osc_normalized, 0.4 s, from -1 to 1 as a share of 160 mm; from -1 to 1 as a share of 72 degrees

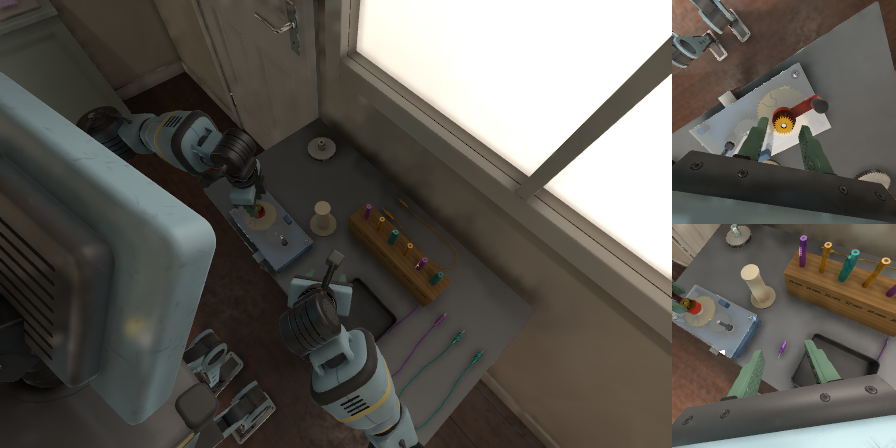R 474 -111 932, 49 33 -81, 57 -82 1, 56. L 497 173 876, -1 0 -100, 76 65 -1, 43. Base. Camera 345 -248 1574, 33 29 -90, 69 -73 2

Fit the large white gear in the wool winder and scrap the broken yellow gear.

[0.000, 0.000, 0.000, 0.000, 0.000, 0.000, -0.01, -0.003, 0.008, -0.081, -0.001, 0.004, -0.012, 1.00, 0.000, 0.000, 0.000]
